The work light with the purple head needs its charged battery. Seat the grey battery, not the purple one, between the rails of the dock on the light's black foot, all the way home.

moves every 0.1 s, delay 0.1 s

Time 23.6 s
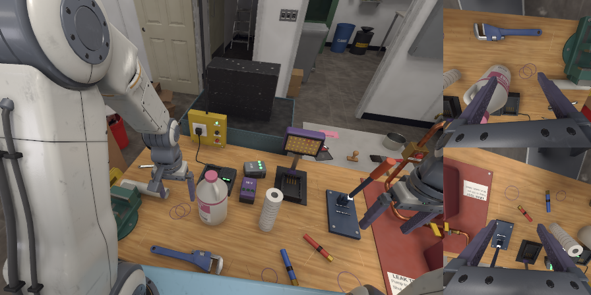C543 R593617305500600500401500512080e558505263 L467636339500600500401500512080e462511298

hold
R500500501500499500500
R499501504500498500500
R497505512500494500500
R494510524500489500500
R490516538500483500500
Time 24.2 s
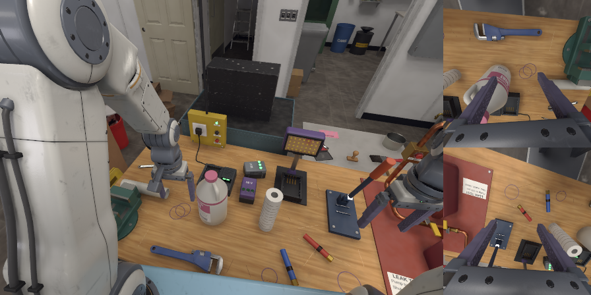C543 R593618307500600500400500509080e558505264 L467636339500600500401500512080e462511298

R485521551499476500500
R479525560499471500500
R474527565499468500500
R469528565500467500500
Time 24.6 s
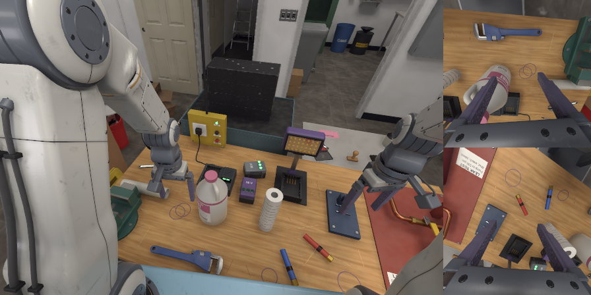C543 R588624323500600499401500483080e563508276 L467636339500600500401500512080e462511298

R466529565500467500500
R463529564500467500500
R461529563500467500500
R460529562500467500500
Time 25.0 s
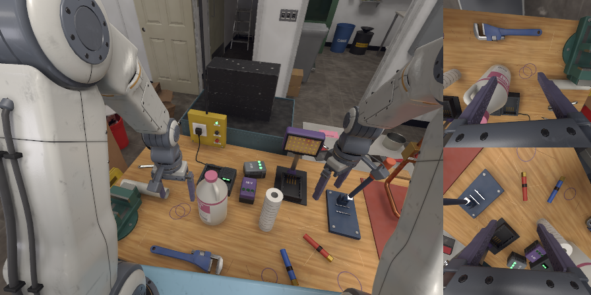C543 R578633344501600498414500449080e563516294 L467636339500600500401500512080e462511298

R458529561500467500500
R457529560500467500500
R456529560500466499500
R456528560500466499500
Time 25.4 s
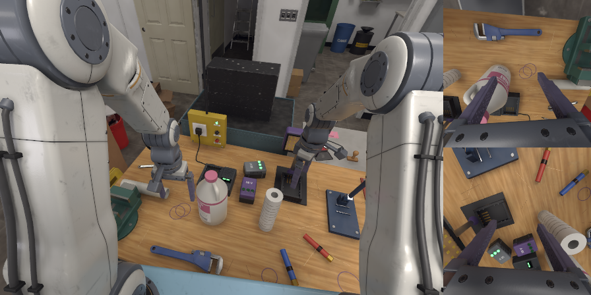C543 R565642363502600497438499422080e558527310 L467636339500600500401500512080e462511298

R456529560501466499500
R457529560501467500500
R457529560501467500500
R460528558500469500500
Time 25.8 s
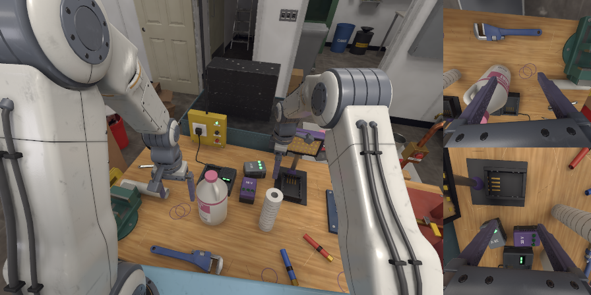C543 R551652383504600498471500404080e550542323 L467636339500600500401500512080e462511298

R463528555500472499500
R470525546501478499500
R477522536501485500500
R485516524501491500500
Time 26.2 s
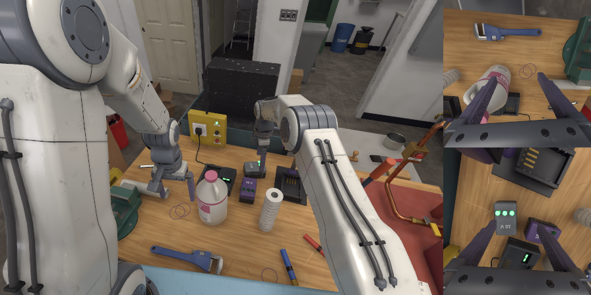C543 R540660399505600499500499400080e543564332 L467636339500600500401500512080e462511298

R492510513
R497505506
hold
hold
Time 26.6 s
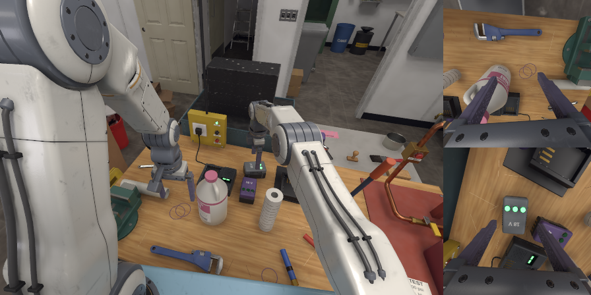C543 R537664404505600500506499400080e541576335 L467636339500600500401500512080e462511298

R500500501
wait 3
R499502501
R499507503
R499518504
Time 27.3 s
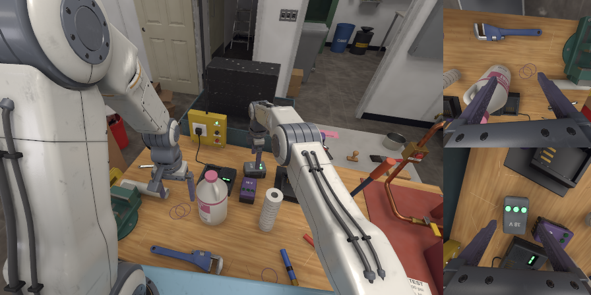C543 R537664404505600500506500400080e541577335 L467636339500600500401500512080e462511298

R499528504
R500536502
R501538501
R501531500
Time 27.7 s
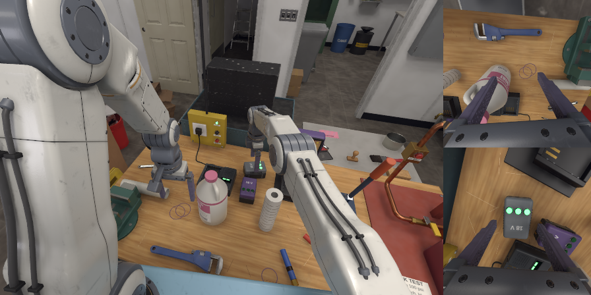C543 R536671405505600500506499400080e541587335 L467636339500600500401500512080e462511298

R501521500
R501511500
hold
hold
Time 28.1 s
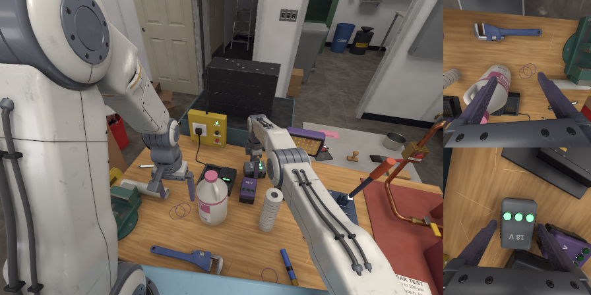C543 R537679405505600500506500400080e541597335 L467636339500600500401500512080e462511298

R500500500500499500460
R500500500500499500460
R500499500500500500460
R500499500500500500490
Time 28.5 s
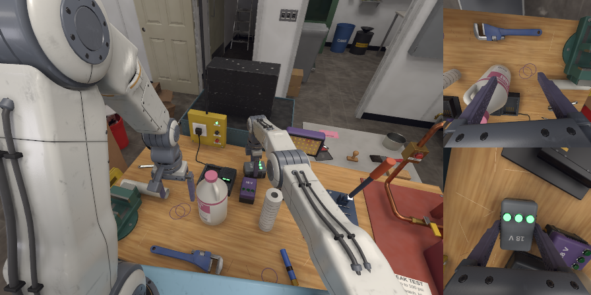C543 R537680405505600500506500400060e541597335 L467636339500600500401500512080e462511298

R500499500501500500490
R500499500500500500490
hold
R500500501500500500500
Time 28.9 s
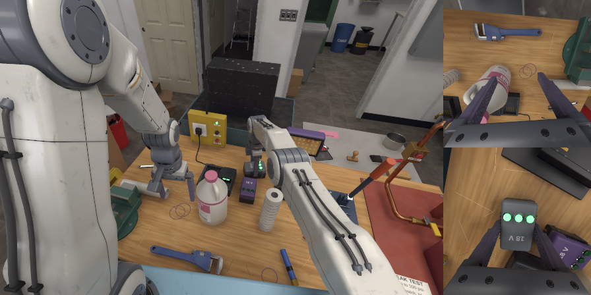C543 R537680405505600500506500400060e541596335 L467636339500600500401500512080e462511298

hold
hold
hold
hold
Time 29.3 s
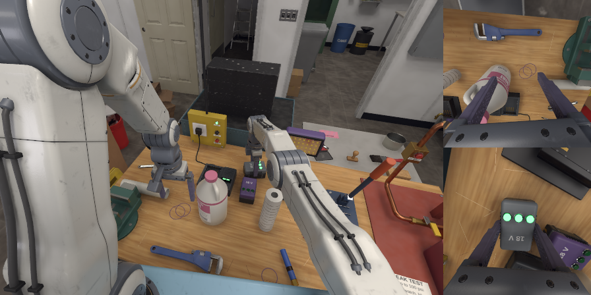C543 R537680405505600500506500400060e541598335 L467636339500600500401500512080e462511298

hold
R500497500
R500492500
R500479499
R500464499501502500500
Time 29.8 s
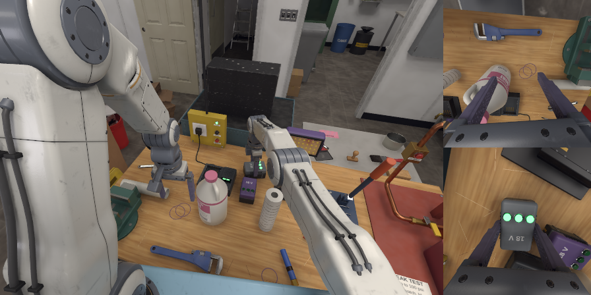C543 R537680405505600500507499400060e541596335 L467636339500600500401500512080e462511298

R501450494501507500500
R502443487500514500500
R504447478500523500500
R508456470499532500500
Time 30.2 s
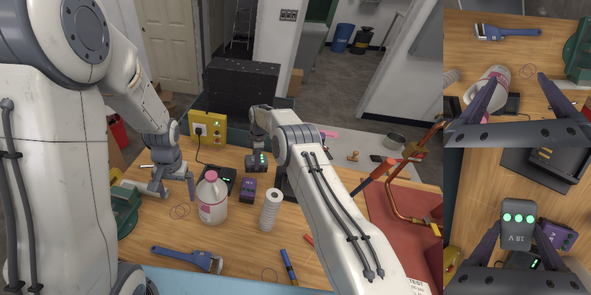C543 R537663402505600500494500400060e541572334 L467636339500600500401500512080e462511298

R513471465499538500500
R517483463500542500500
R522492465500544500500
R526496467500545500500
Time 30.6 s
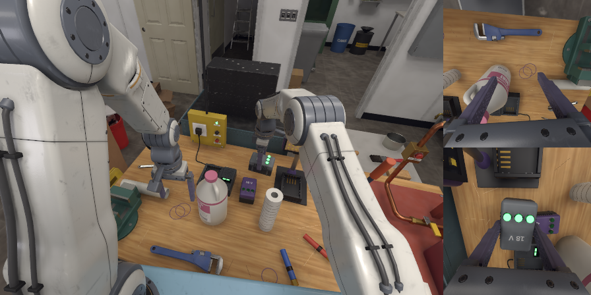C543 R541657392504600498458500409060e543558330 L467636339500600500401500512080e462511298

R532497472499545500500
R534497476499545500500
R537498481499545500500
R539499486500545500500
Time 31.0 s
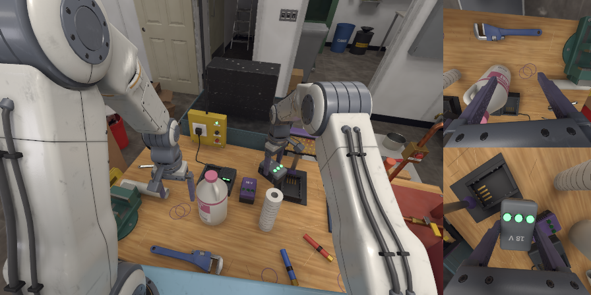C543 R553656383502600496416500446060e550549326 L467636339500600500401500512080e462511298

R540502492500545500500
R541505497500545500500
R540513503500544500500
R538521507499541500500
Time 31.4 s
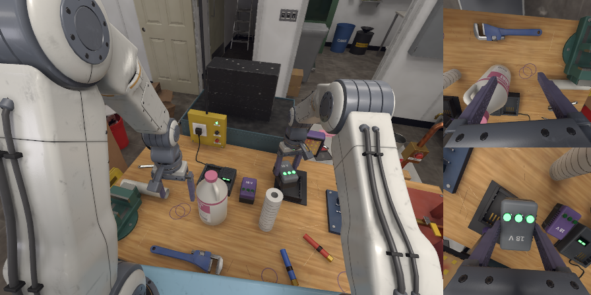C543 R564658381500600495401500486060e556548326 L467636339500600500401500512080e462511298

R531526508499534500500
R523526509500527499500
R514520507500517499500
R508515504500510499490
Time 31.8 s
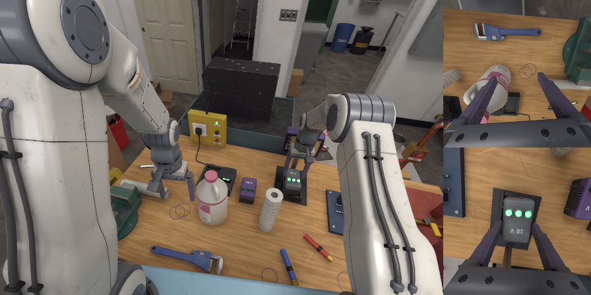C543 R573664383498600494402500522050e563557329 L467636339500600500401500512080e462511298

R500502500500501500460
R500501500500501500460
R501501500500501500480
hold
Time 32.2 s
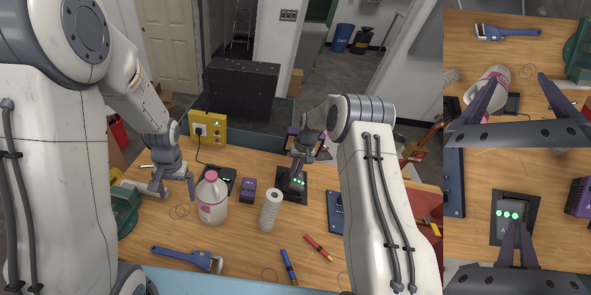C543 R573665384498600495403499522000e563557329 L467636339500600500401500512080e462511298

hold
R501498499501500501540
R502497499502500503540
R505496499504500507540
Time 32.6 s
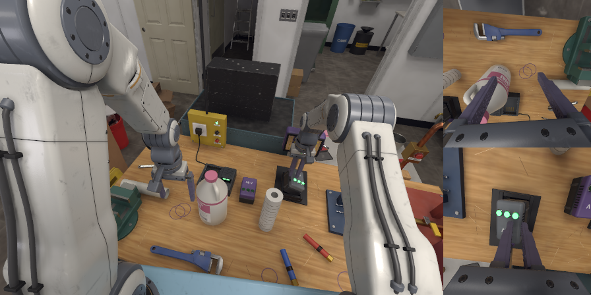C543 R573664383498600495403499522030e564557329 L467636339500600500401500512080e462511298

R507497499506500511540
R509498498508500515500
R511499498510501517500
R511501498510501517500
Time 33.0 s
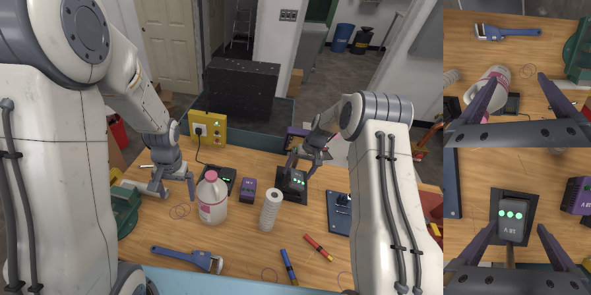C543 R575664383486599502403486522080e568555327 L467636339500600500401500512080e462511298

R511503499510501516500
R507506500508501513500
R504509501506500509500
R498514502503500505500
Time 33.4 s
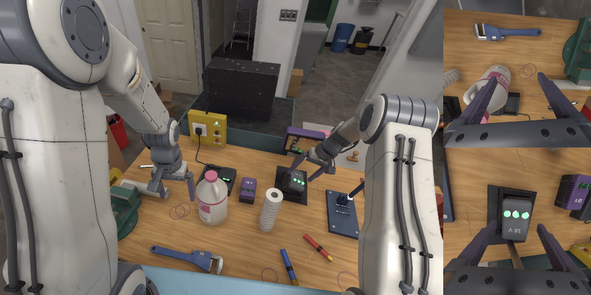C543 R578665383470595512408468521080e577555324 L467636339500600500401500512080e462511298

R495518502
R493520503
R493519503
R495515502
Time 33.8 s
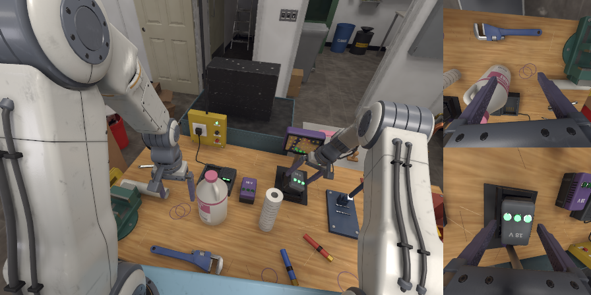C543 R577670383467593513409464520080e579559325 L467636339500600500401500512080e462511298

R496510501
hold
hold
hold
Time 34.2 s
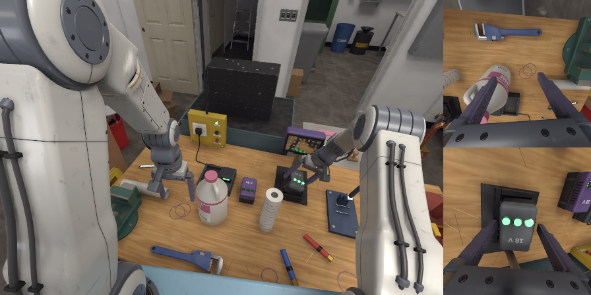C543 R576673384467593513409465520080e578562327 L467636339500600500401500512080e462511298

R500500500500500500460
R500500500500500500460
R500500500500500500460
R500500500500500500490
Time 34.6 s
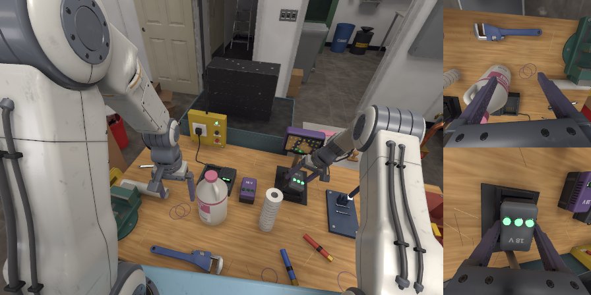C543 R576674384467593513409465520060e578562327 L467636339500600500401500512080e462511298

R500500500500500500490
R500500500500500500490
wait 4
R500498500500500498500
R500497500499501496500
R500494500498502492500
R500490500497502488500
R499487500496503484500
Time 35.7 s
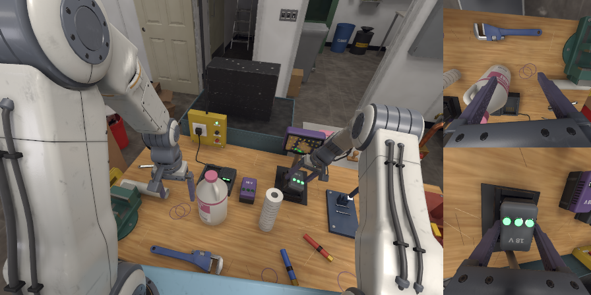C543 R576674384470595513408468521060e577561327 L467636339500600500401500512080e462511298

R499485500496503482500
R499486501496504482500
R499488501496504483500
R499486502497503487500
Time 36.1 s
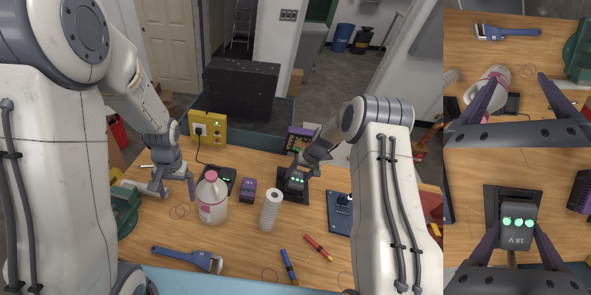C543 R575671383489599508404487525060e569556327 L467636339500600500401500512080e462511298

R499490501498502491500
R500494500499501495500
R500498500
hold
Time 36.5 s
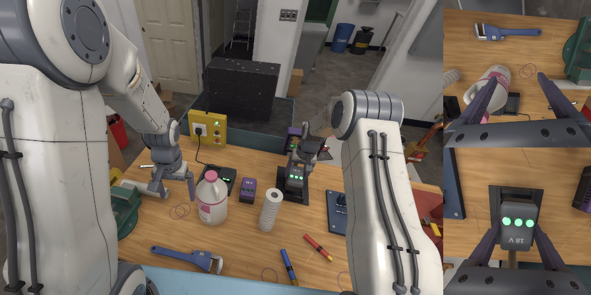C543 R575668384501600506404499528060e564554328 L467636339500600500401500512080e462511298

hold
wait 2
R500499499
R502501499500499500500
R503503498
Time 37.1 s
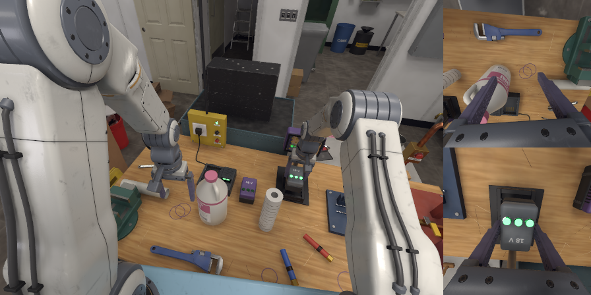C543 R575668384502600506404500528060e564554328 L467636339500600500401500512080e462511298

R504504498500498500500
R503504499
R502505499
R501506499
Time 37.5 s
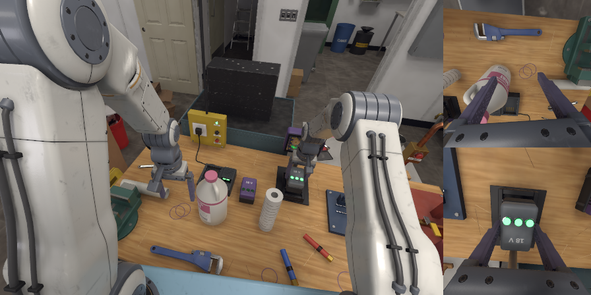C543 R576670383502600506404500527060e565556328 L467636339500600500401500512080e462511298

R501506499
R500506500
R500506500
R500507500
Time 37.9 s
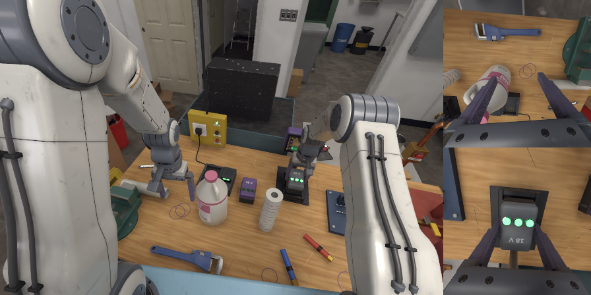C543 R576672383502600506404500526060e565557329 L467636339500600500401500512080e462511298

R500508500
R500509500
R500510500
R500511499
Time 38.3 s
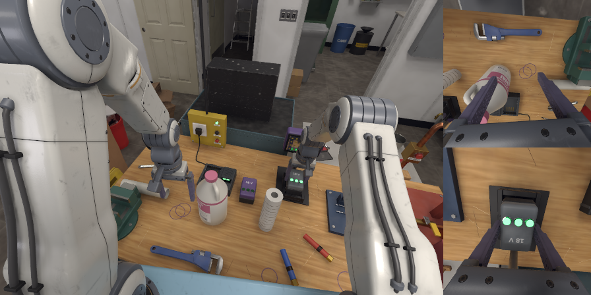C543 R576674384502600506404500526060e565558329 L467636339500600500401500512080e462511299

R500511499
R500511499
R500511500
R500513499
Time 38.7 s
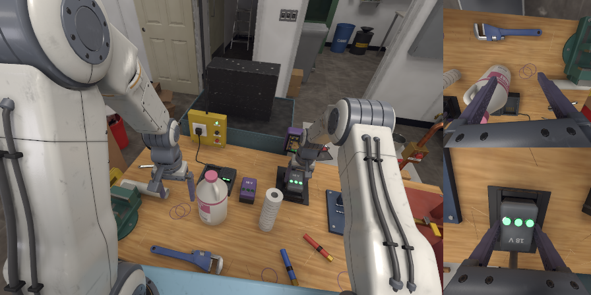C543 R576676384502600506404500526060e565560330 L467636339500600500401500512080e462511299

R500515499
R499517498
R499519498
R499522498
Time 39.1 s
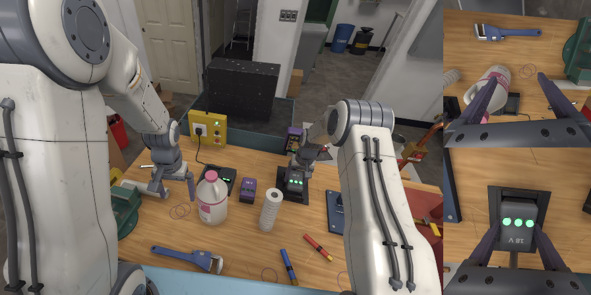C543 R577676384502600506404500527060e565560330 L467636339500600500401500512080e462511299

R499524497
R499527497
R500499501500500500500
hold
R500499500
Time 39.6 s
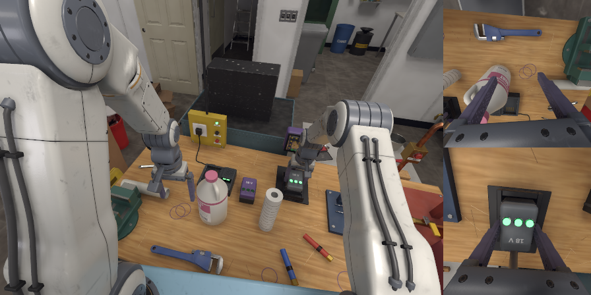C543 R577676385502600507404500526060e565561331 L467636339500600500401500512080e462511299

L500499500
hold
hold
R500498500
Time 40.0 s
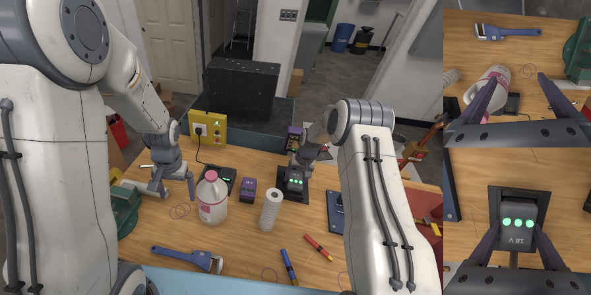C543 R577676385502600507404500526060e565560330 L467636339500600500401500512080e462511298

hold
R500497500
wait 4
R500496500
hold
hold
R500498500500500500520
hold
hold
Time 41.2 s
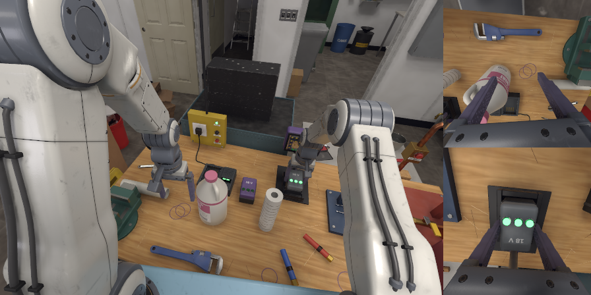C543 R577675385502600507404500526071e565560330 L467636339500600500401500512080e462511298

hold
R500500498
R500497499
R500490499
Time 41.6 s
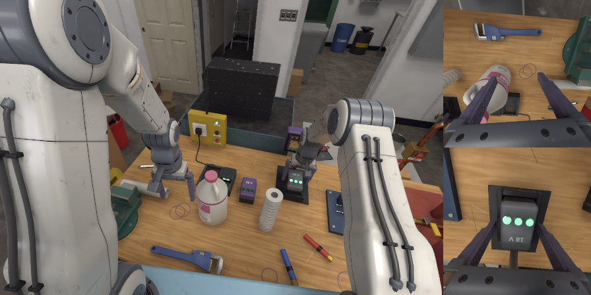C543 R577675385502600507404500526080e565560330 L467636339500600500401500512080e462511299

R500480498
R499470498
R499461497
R499458497
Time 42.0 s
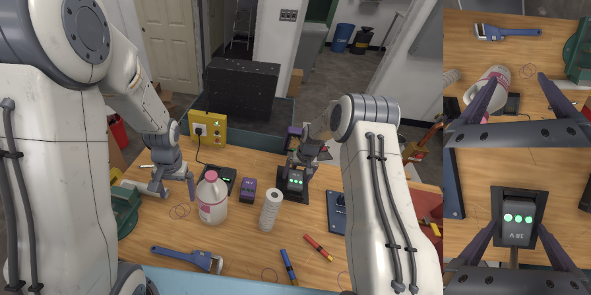C543 R577670384502600507404500526080e565556328 L467636339500600500401500512080e462511299

R499459497
R499467498
R499477498
R500486499
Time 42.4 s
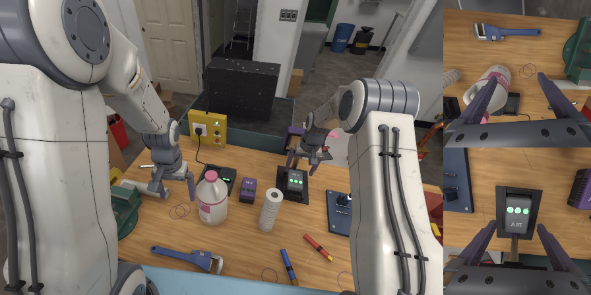C543 R576656383502600507404500526080e564545323 L467636339500600500401500512080e462511299

hold
hold
hold
hold
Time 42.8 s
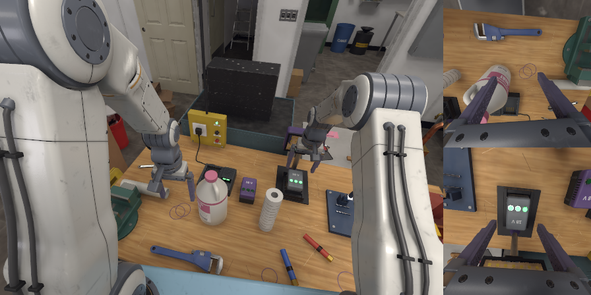C543 R576654383502600507404500526080e564544323 L467636339500600500401500512080e462511299

hold
hold
hold
hold
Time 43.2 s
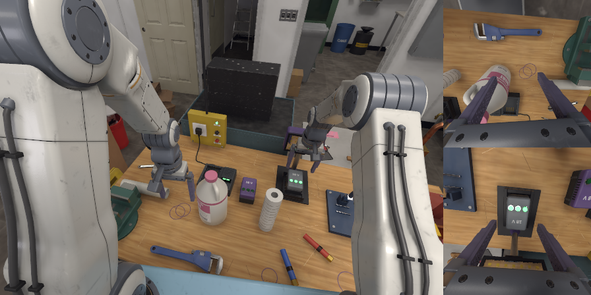C543 R576654383502600507404500526080e564544323 L467636339500600500401500512080e462511299

hold
hold
hold
hold
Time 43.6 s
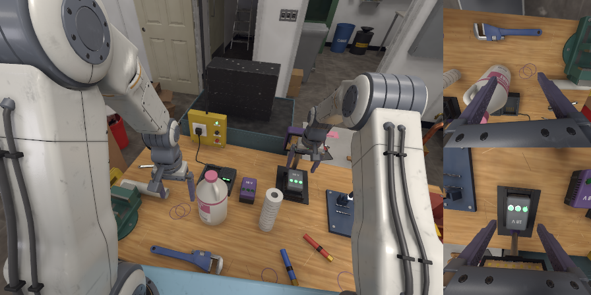C543 R576654383502600507404500526080e564544323 L467636339500600500401500512080e462511299

done
